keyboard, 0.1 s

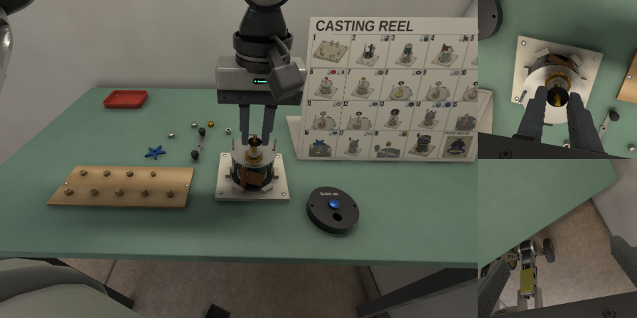R 465 128 121, 0 100 0, 93 0 -37, 110. L 28 215 266, 0 100 0, -100 0 4, 23. Base. Head 22 45. Camera 1203, 0 71 70, 100 0 0

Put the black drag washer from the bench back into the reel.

L> f4 x10
